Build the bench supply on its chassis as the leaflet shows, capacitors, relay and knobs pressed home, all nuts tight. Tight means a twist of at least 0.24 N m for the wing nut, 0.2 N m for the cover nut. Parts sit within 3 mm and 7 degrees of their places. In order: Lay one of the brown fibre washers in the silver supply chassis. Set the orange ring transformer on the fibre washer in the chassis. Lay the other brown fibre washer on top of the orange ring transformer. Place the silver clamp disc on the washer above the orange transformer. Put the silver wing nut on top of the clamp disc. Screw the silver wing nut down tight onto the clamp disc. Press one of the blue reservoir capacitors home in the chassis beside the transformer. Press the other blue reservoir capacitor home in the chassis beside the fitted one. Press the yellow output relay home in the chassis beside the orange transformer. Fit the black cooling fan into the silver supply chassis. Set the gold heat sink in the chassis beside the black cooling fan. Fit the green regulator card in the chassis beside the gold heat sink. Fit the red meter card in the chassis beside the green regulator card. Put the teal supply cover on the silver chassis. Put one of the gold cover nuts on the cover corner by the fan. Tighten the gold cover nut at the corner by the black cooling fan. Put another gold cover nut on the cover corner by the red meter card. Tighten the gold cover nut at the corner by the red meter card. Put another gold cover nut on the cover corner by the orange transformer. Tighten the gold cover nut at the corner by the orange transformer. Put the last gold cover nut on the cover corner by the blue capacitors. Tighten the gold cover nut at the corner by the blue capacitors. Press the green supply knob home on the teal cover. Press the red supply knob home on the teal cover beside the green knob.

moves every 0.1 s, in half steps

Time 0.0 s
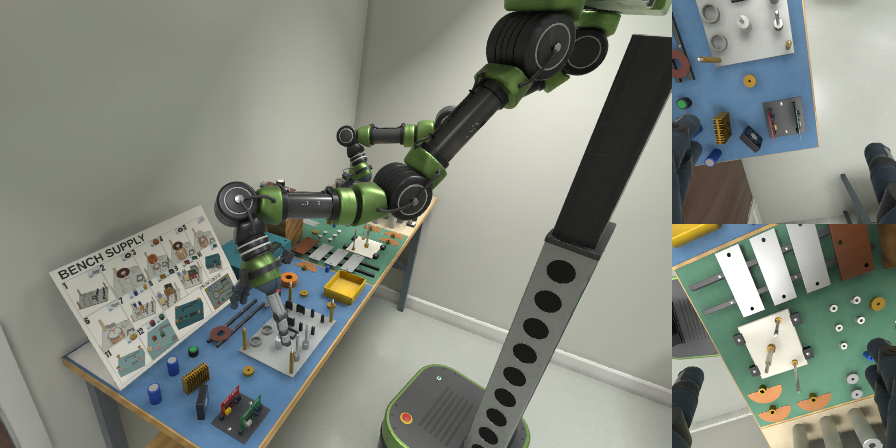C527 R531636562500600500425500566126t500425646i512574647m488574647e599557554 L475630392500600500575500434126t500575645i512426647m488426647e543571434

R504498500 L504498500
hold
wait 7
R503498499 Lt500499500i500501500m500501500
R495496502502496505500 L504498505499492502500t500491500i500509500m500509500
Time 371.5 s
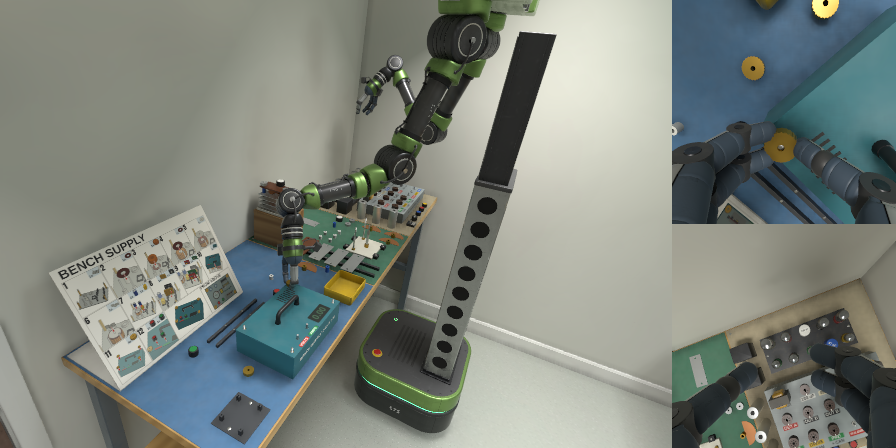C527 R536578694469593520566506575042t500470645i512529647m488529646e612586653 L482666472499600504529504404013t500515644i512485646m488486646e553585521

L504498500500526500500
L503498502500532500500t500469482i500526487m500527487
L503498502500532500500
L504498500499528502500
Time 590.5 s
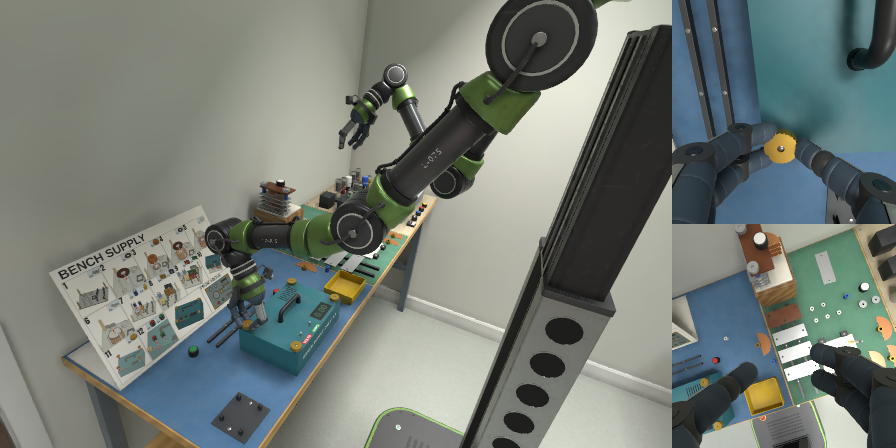C527 R516578543468593519564506576042t500470645i512529647m488529646e593586503 L460666426497600501583503444013t500515643i512486646m488485645e521577404

L502498497500506500500
L502498497500514500500
L502498497500524500500
L502498497500530500500
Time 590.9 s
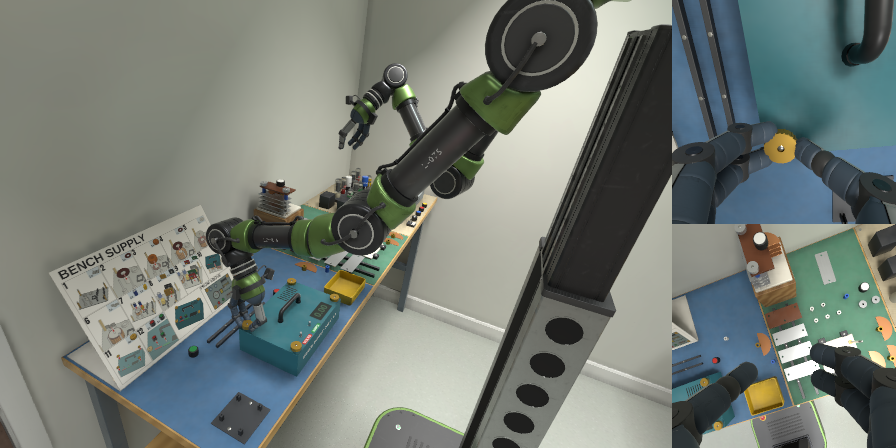C527 R516578543468593519564506576042t500470645i512529647m488529646e593586504 L460666426497600502578503438013t500515643i512486646m488485645e522577404

L502498497500532500500
L501498498500526500500
L501498498500518500500
hold
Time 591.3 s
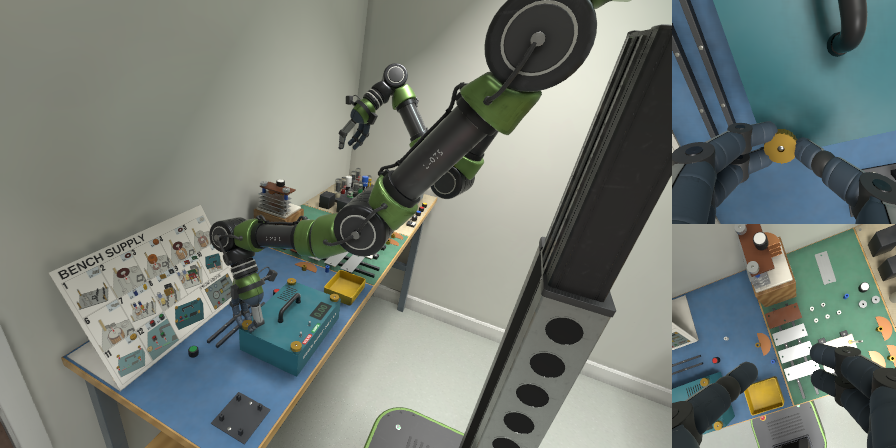C527 R516578543468593519564506576042t500470645i512529647m488529646e593586504 L460666426498600502569503428013t500515643i512486646m488485645e523578404

hold
hold
hold
L501498498500506500500
L501498498500514500500
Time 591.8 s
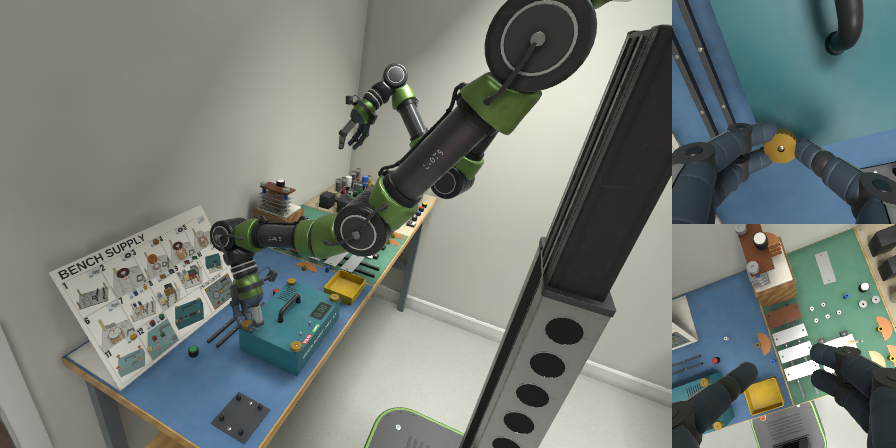C527 R516578543468593519564506576042t500470645i512529647m488529646e593586504 L460666426498600503568504426013t500515643i512486646m488485645e523578404

L501498498500524500500
L501498498500532500500
L501498498500532500500
L501498498500526500500
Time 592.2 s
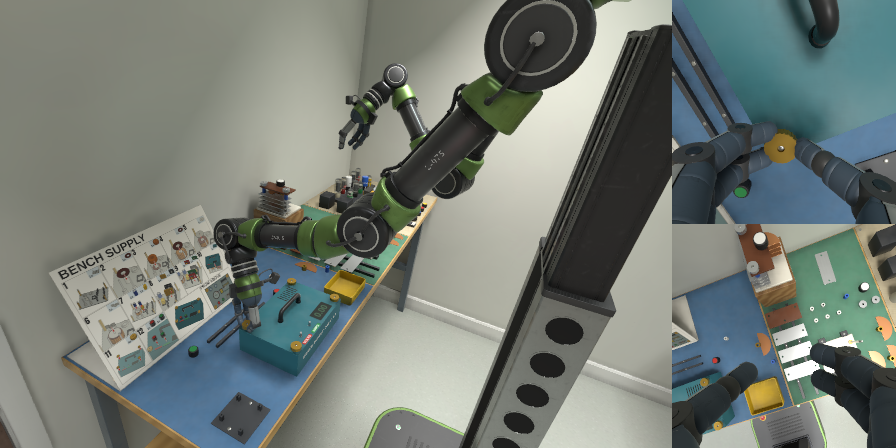C527 R516578543468593519564506576042t500470645i512529647m488529646e593586504 L460666426498600503557504418013t500515643i512486646m488485645e524578404

L501498498500518500500
hold
hold
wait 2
L501498498500506500500
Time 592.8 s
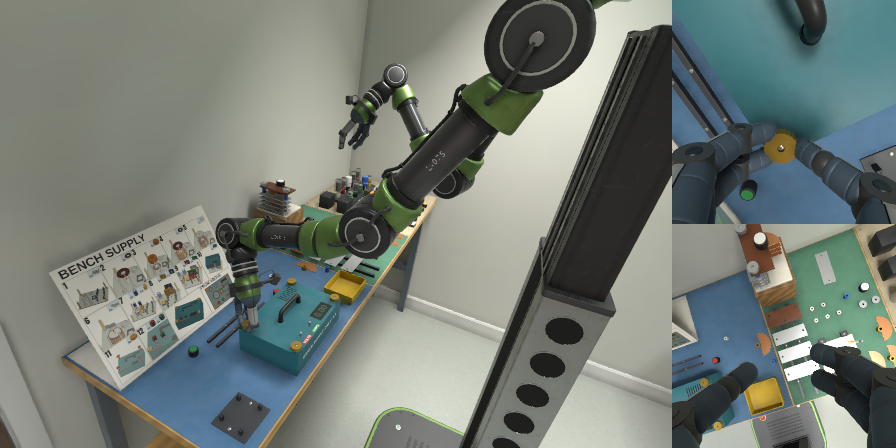C527 R516578543468593519564506576042t500470645i512529647m488529646e593586504 L460666426498600503550504414013t500515643i512486646m488485645e525579404

L501498498500514500500
L501498498500524500500
L501498498500532500500
L501498498499532502500
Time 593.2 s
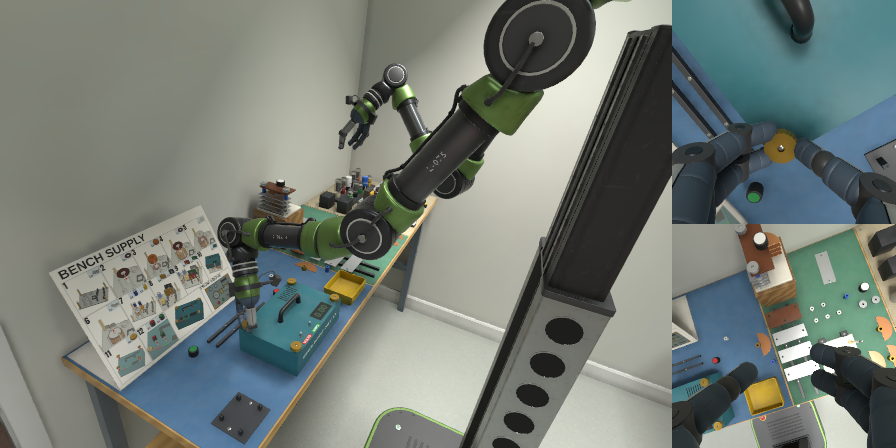C527 R516578543468593519564506576042t500470645i512529647m488529646e593586504 L460666426499600504541504409013t500515643i512486646m488485645e526579404

L501498498499528502500
hold
hold
hold
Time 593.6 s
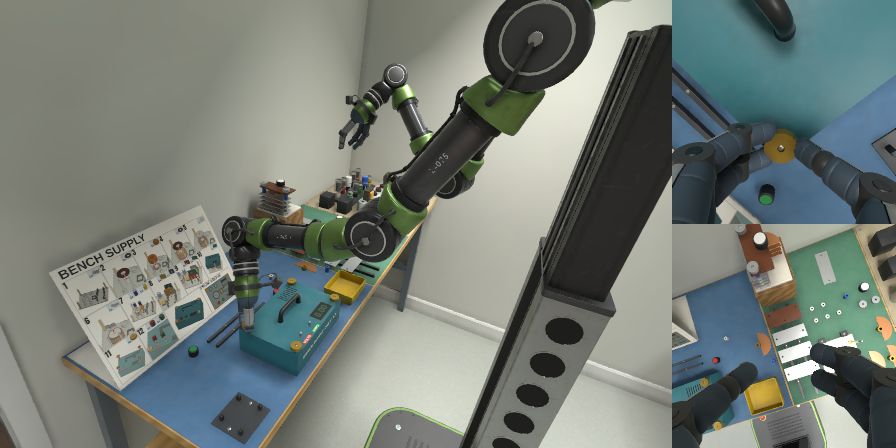C527 R516578543468593519564506576042t500470645i512529647m488529646e593586504 L460666426499600503531504405013t500515643i512486646m488485645e528580404

Li500528485
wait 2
L501498498500508500500
L501498498500514500500
L501498498500524500500
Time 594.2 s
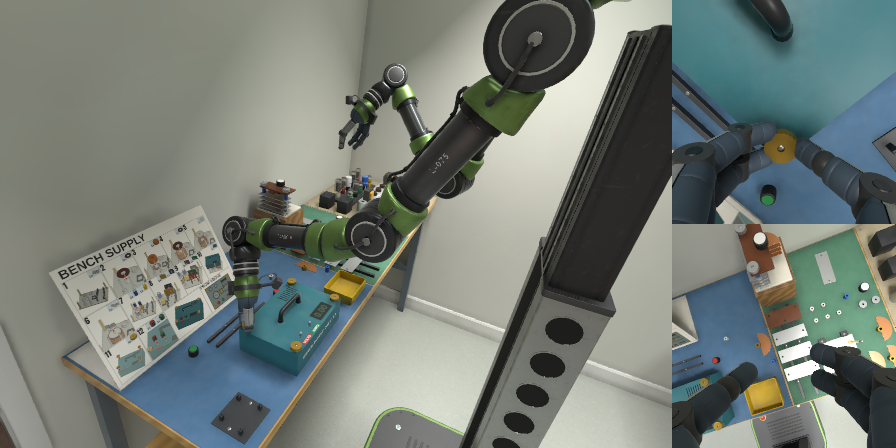C527 R516578543468593519564506576042t500470645i512529647m488529646e593586504 L460666426499600503529504404013t500515643i512486646m488485645e529580404

L501498498500530500500
L501498498500530500500
L501498498500526500500
hold
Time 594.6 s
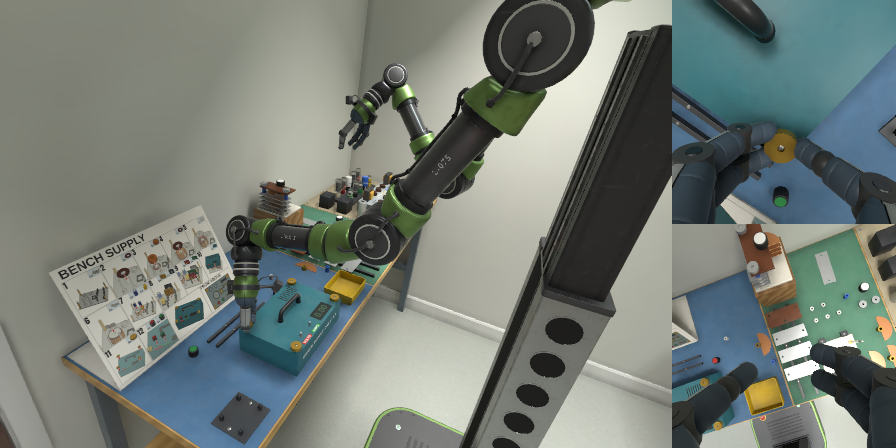C527 R516578543468593519564506576042t500470645i512529647m488529646e593586504 L460666426500600504513504401013t500515643i512486646m488485645e531581403

hold
hold
hold
L501498498500508500500
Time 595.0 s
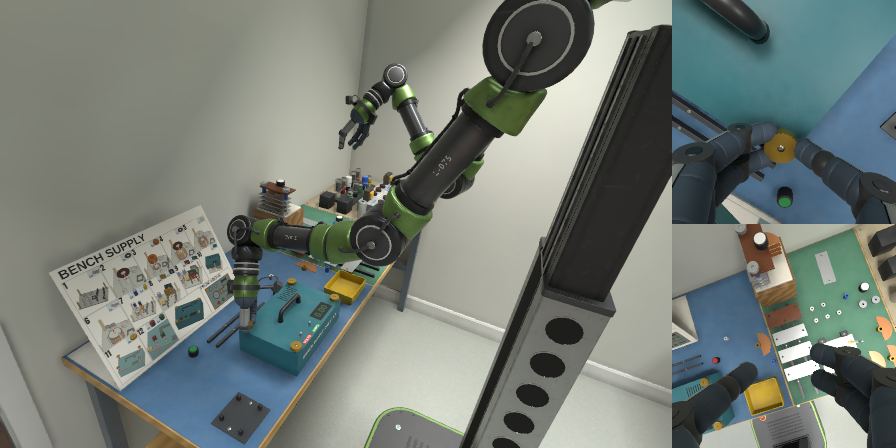C527 R516578543468593519564506576042t500470645i512529647m488529646e593586504 L460666426500600504510504401013t500515643i512486646m488485645e531582403

L501498498500516500500
L501498498500526500500
L501498498499534502500t500471484
L501498498499532502500
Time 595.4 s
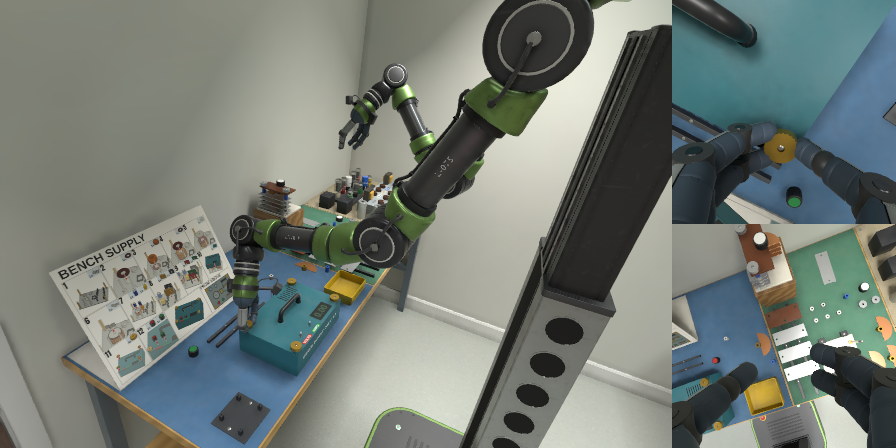C527 R516578543468593519564506576042t500470645i512529647m488529646e593586504 L460666426500600504497504400013t500515644i512486646m488485645e533582403

L501498498499528502500
L501498498500518500500
hold
hold
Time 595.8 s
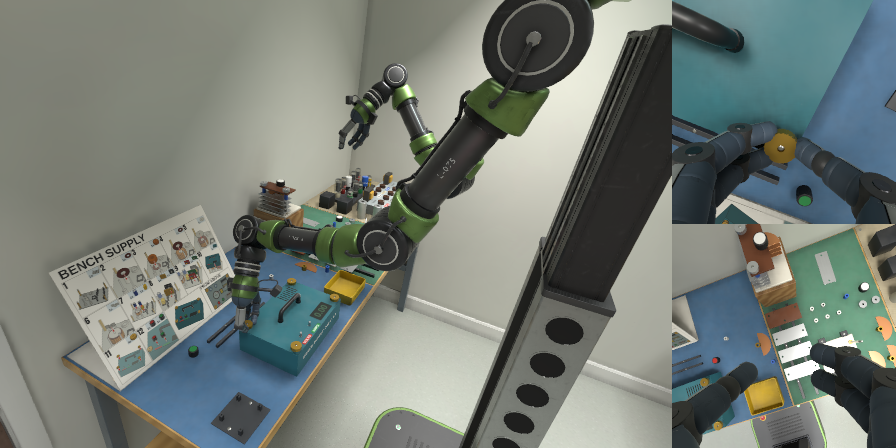C527 R516578543468593519564506576042t500470645i512529647m488529646e593586504 L460666426501600504488504401013t500515644i512486646m488485645e534583402

hold
hold
L501498498500508500500
L501498498500514500500
L501498498500524500500
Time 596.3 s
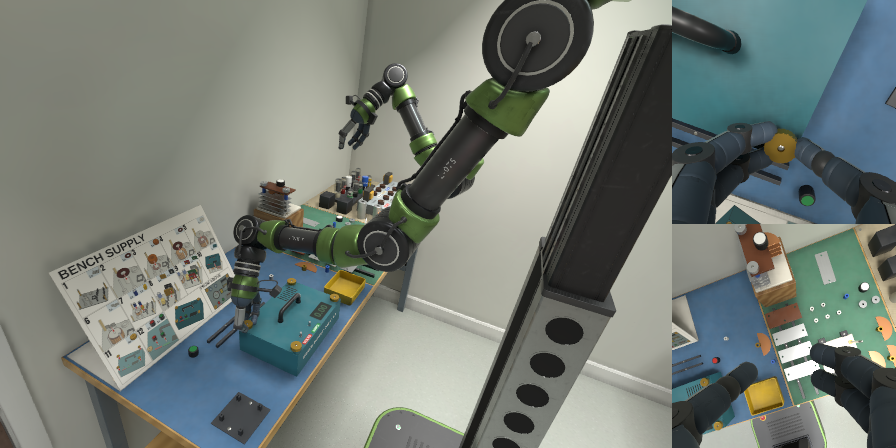C527 R516578543468593519564506576042t500470645i512529647m488529646e593586504 L460666426501600504484504401013t500515644i512486646m488485645e535583402

L501498498499530502500
L501498498499530502500
L501498498499526502500
L501498498500518500500
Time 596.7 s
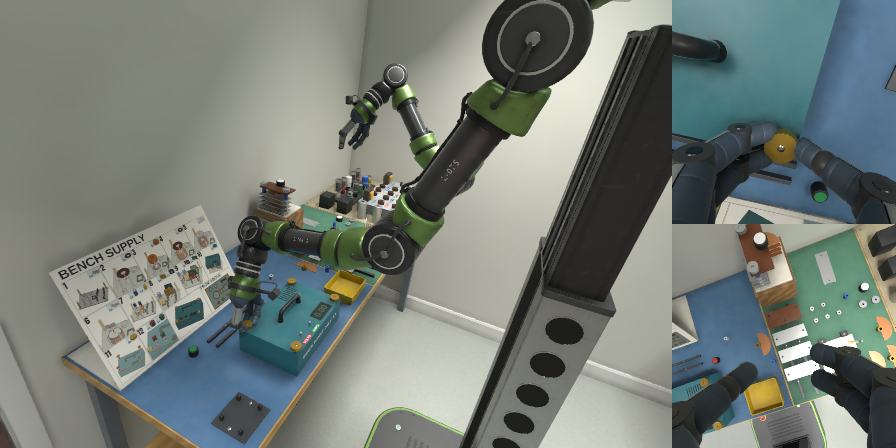C527 R516578543468593519564506576042t500470645i512529647m488529646e593586504 L460666426501600503470503405013t500515644i512486646m488485645e537584401

hold
hold
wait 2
L501498498500508500500
L501498498500516500500
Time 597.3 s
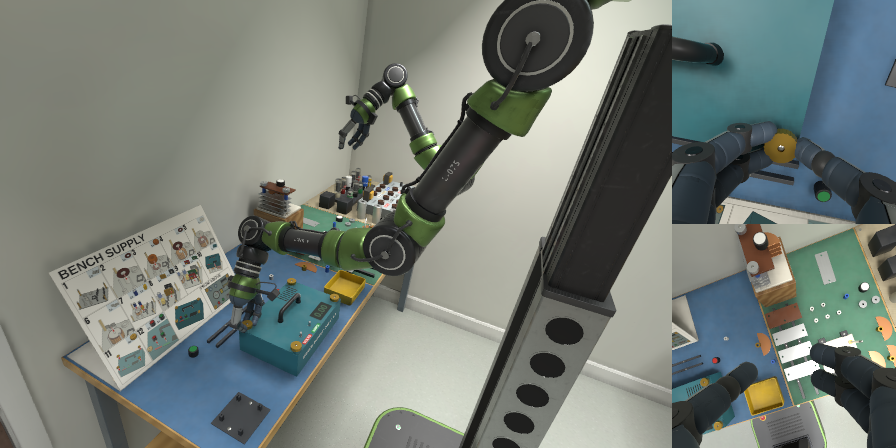C527 R516578543468593519564506576042t500470645i512529647m488529646e593586504 L460666426501600503467504406013t500515644i512486646m488485645e538585401

L501498498500526500500
L501498498499534502500
L501498498499534502500
L501498498499530502500
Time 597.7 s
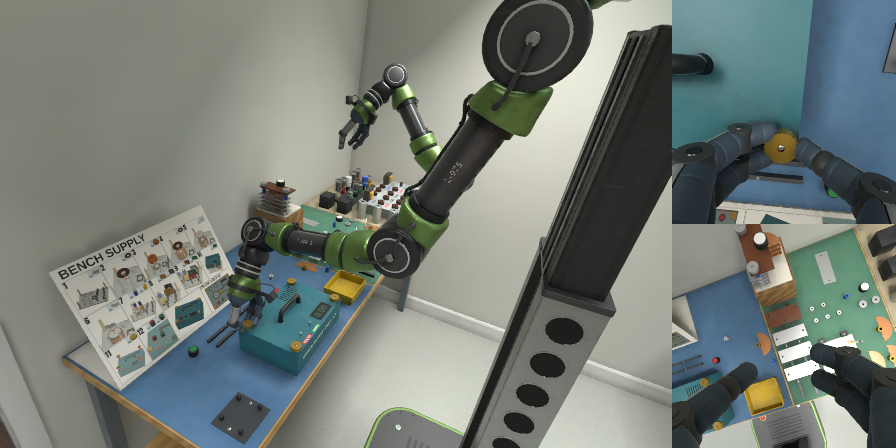C527 R516578543468593519564506576042t500470645i512529647m488529646e593586504 L459666426502600503453504412013t500515644i512486646m488485645e540586399

hold
Lt500471485i500529484
hold
L501498498500504500500
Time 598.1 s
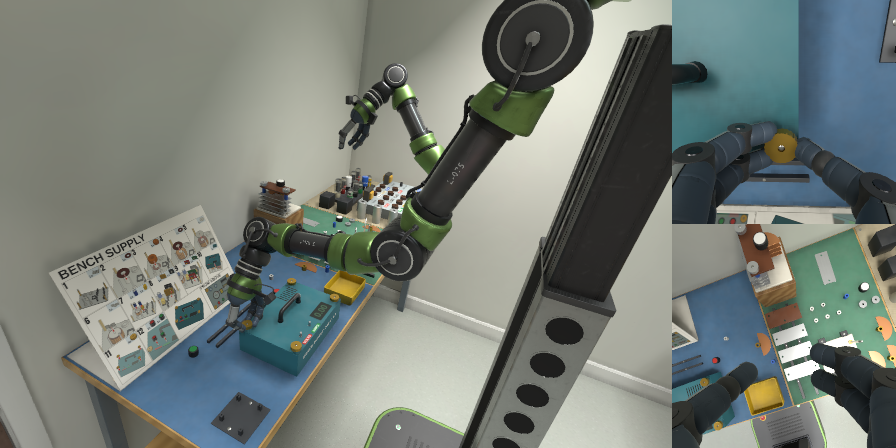C527 R516578543468593519564506576042t500470645i512529647m488529646e593586504 L459666426502600503447503415013t500516644i512486646m488485645e541586399

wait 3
L501498498500508500500
L501498498500516500500
L501498498500526500500
L501498498500534500500
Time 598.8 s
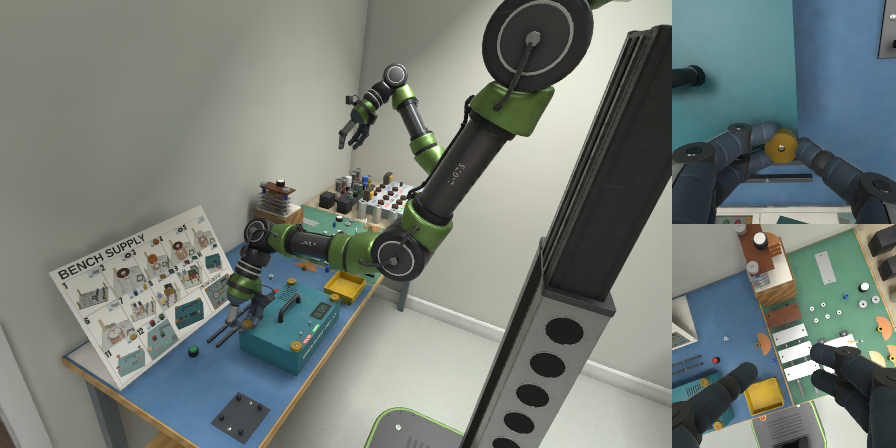C527 R516578543468593519564506576042t500470645i512529647m488529646e593586504 L459666426502600503444503417013t500516644i512486646m488485645e542586398

L501498498500534500500
L501498498500530500500
L501498498500520500500
hold
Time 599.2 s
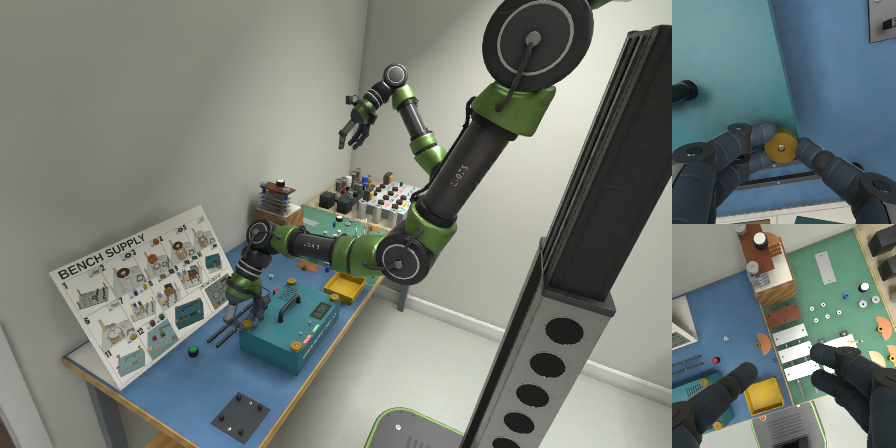C527 R516578543468593519564506576042t500470645i512529647m488529646e593586504 L459666426503600502431504428013t500516644i512486646m488486645e544587397

hold
hold
Lt500477489i500523489m500520491
Lt500492497i500508497m500507497
Lt500501500i500499500m500499500
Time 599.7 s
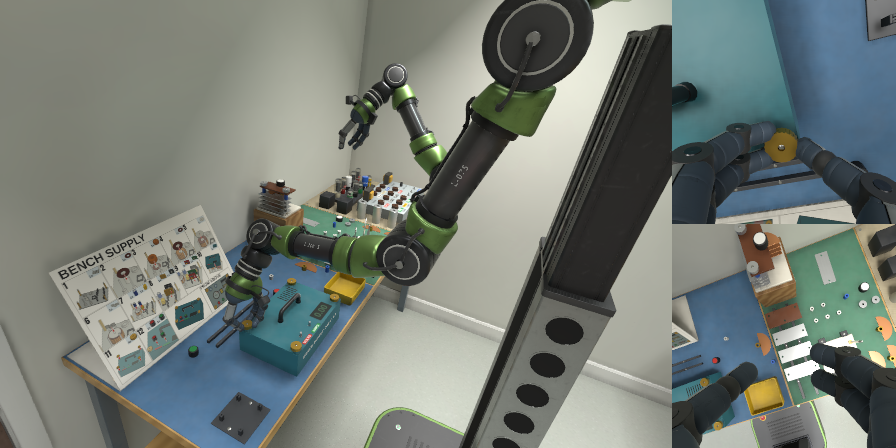C527 R516578543468593519564506576042t500470645i512529647m488529646e593586504 L459666426503600502430504429015t500517644i512484646m488485646e544587397

Lt500502500i500498500m500498500
Lt500503500i500498500m500497500
Lt500503500i500498500m500496500
L504498498500502500500t500503500i500498500
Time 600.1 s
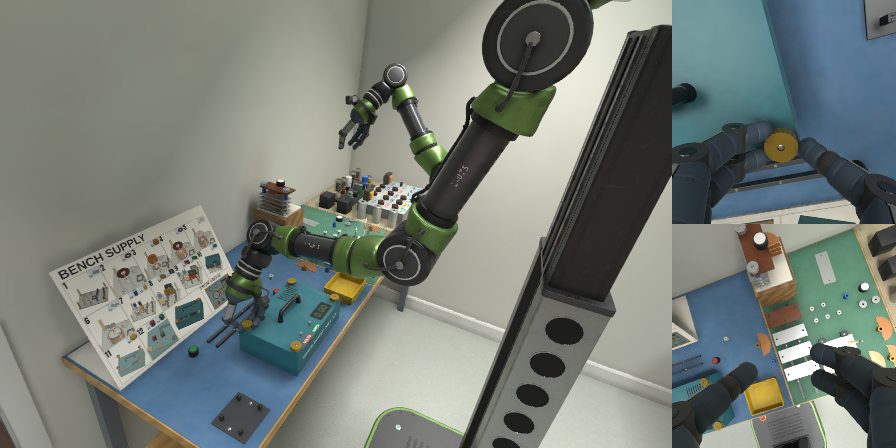C527 R516578543468593519564506576042t500470645i512529647m488529646e593586504 L459666426503600502429504430022t500520644i512481646m488481646e544587397

Lt500501500
hold
L500492500
L500482500
L501470498t500501500i500498500m500499500
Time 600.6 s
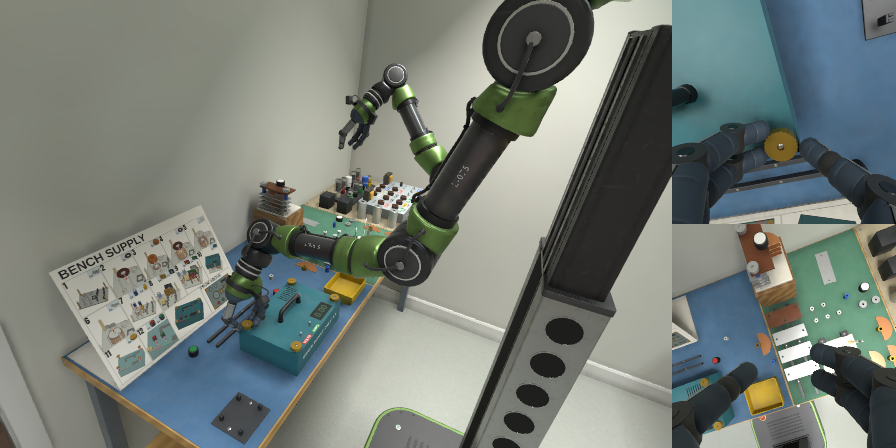C527 R516578543468593519564506576042t500470645i512529647m488529646e593586504 L459665426503600502429503430024t500521644i512480646m488480646e544587397

L503462499t500502501i500497500m500498501
L503460499
L503466499t500502501
L501476498m500499500
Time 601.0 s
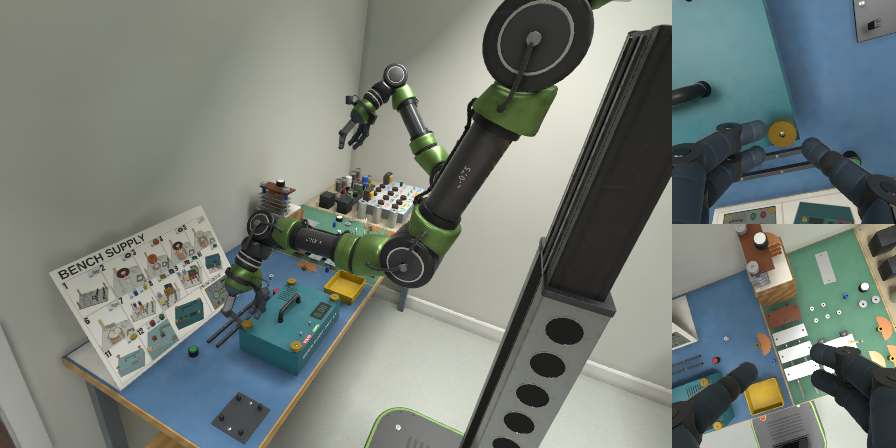C527 R516578543468593519564506576042t500470645i512529647m488529646e593586504 L459659426503600502428503430028t500523645i512478647m488478647e545588396

Lm500499500
L501494498
hold
hold
L489492496500502500500t500504500i500497500m500497500
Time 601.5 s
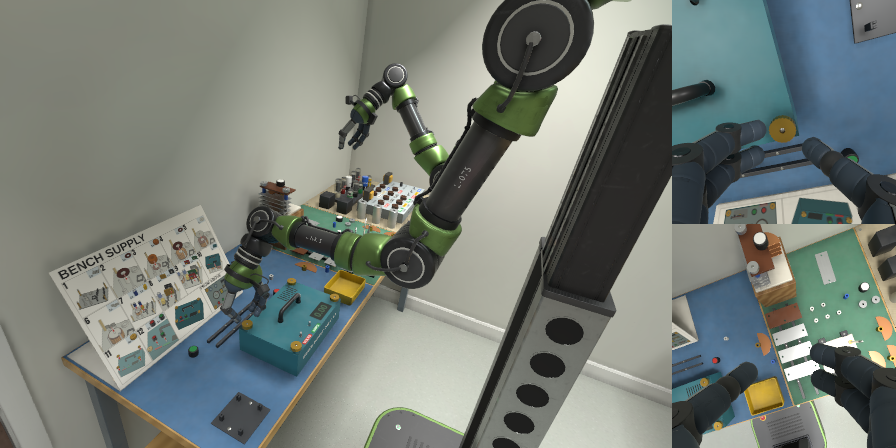C527 R516578543468593519564506576042t500470645i512529647m488529646e593586504 L459657426503600502429504430029t500523645i512477647m488477647e546588396

L470484492499504502500
L443470486499510502500i500497500m500497500
L420458483498512503500
L403448477498516503500
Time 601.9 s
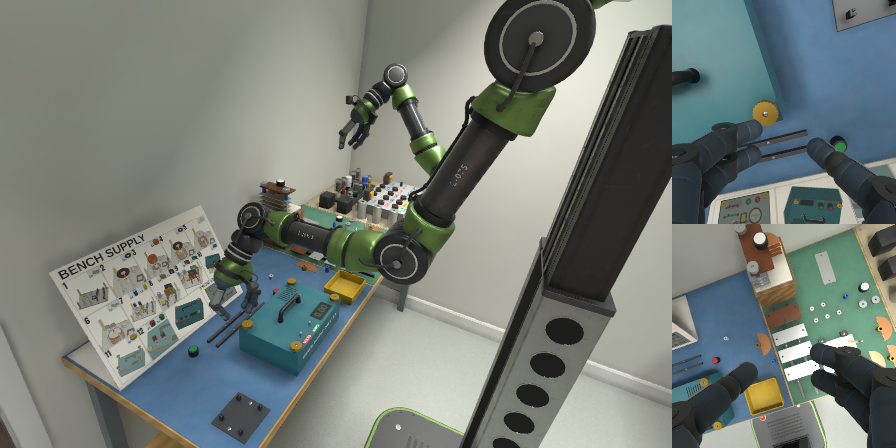C527 R516578543468593519564506576042t500470645i512529647m488529646e593586504 L454655425502600502426503432036t500527645i512474647m488474647e541586397

L394442477498516503500
L393442474498518503500
L399446475498516503500
L420456480498514503500
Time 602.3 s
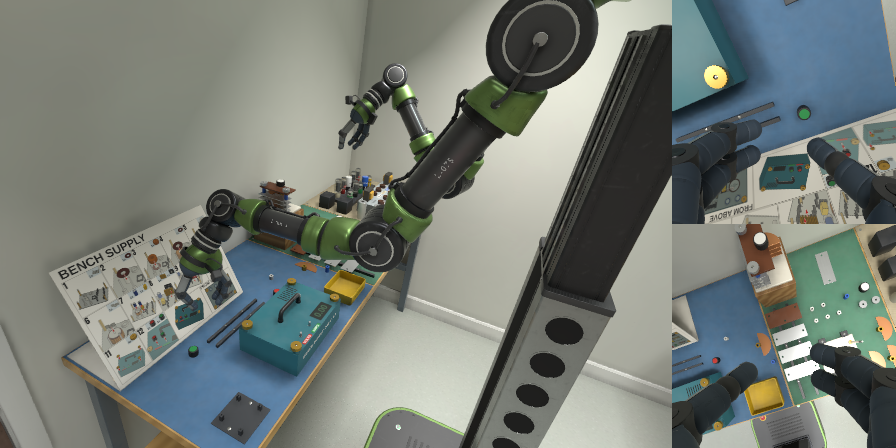C527 R516578543468593519564506576042t500470645i512529647m488529646e593586504 L435645421501600500420501440036t500527645i512474647m488474647e529581400

L442466485
L465478492501506503500
hold
hold
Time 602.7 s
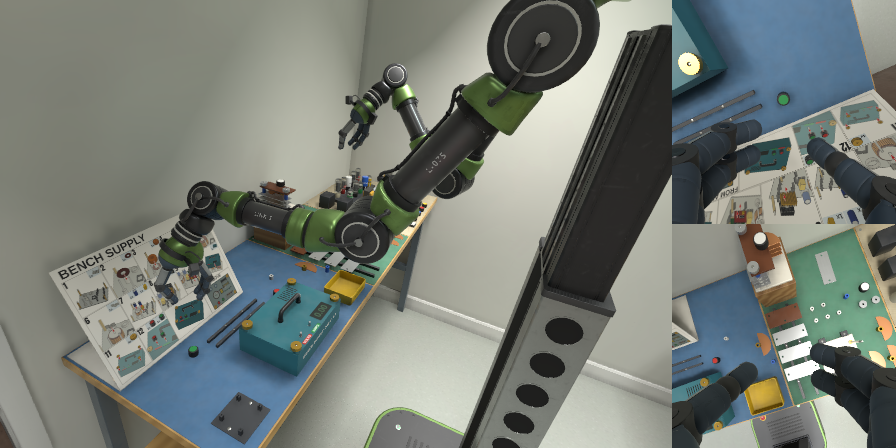C527 R516578543468593519564506576042t500470645i512529647m488529646e593586504 L427641419500600500417500444036t500527645i512474647m488474647e523579400

L503498499500500500500
L503498499
hold
R501502498 L503502499
R501512498e497512501 L503512499e496512502
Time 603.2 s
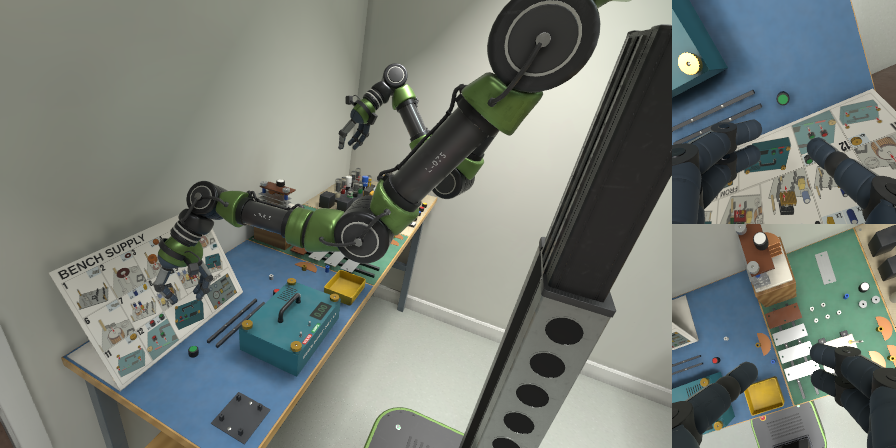C527 R516579543468593519564506576042t500470645i512529647m488529646e593586503 L427641419500600500417500444036t500527645i512474647m488474647e523578400

R503528499e497530501 L503528499e497528501
R503546499e499546502 L503546499e496544502
R503560499e502554497 L503560499e496552502
R503564499e504556498 L501564498e495552502
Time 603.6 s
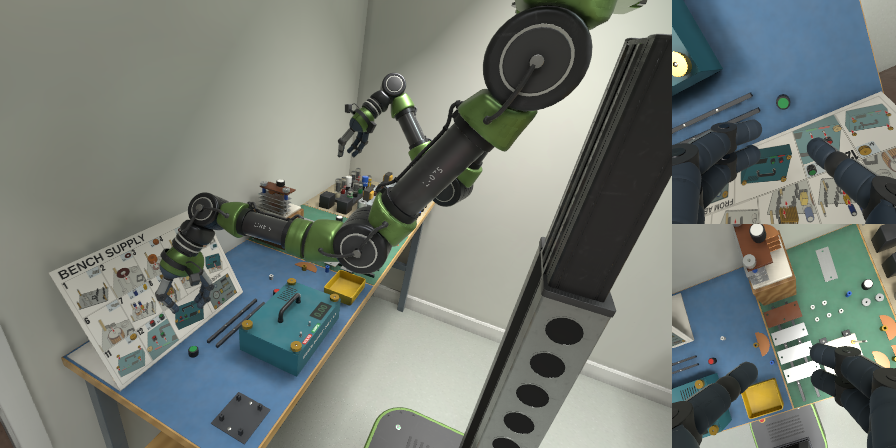C527 R516586543468593519564506576042t500470645i512529647m488529646e593592503 L427649419500600500417500444036t500527645i512474647m488474647e523584400

R503562499e501556498 L501560498e496552502
R503556499e500556500 L501554498e496554502
R503556499e497556501 L503554499e496554502
R503556499e497556501 L503556499e496554502
